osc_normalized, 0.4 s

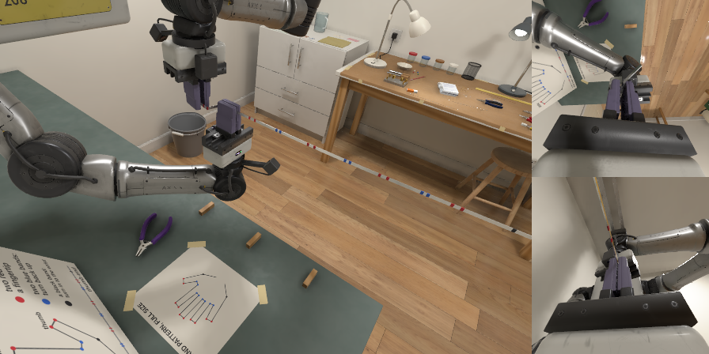R 432 90 366, 0 0 100, 0 100 0, 0. L 370 72 370, 0 0 -100, 26 97 0, 7. Camera 760 -288 632, -40 65 -65, 81 58 9

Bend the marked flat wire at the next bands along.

[0.000, 0.000, 0.000, 0.000, 0.000, 0.000, 1.00, -0.002, 0.000, 0.000, 0.000, 0.000, 0.000, 1.00]
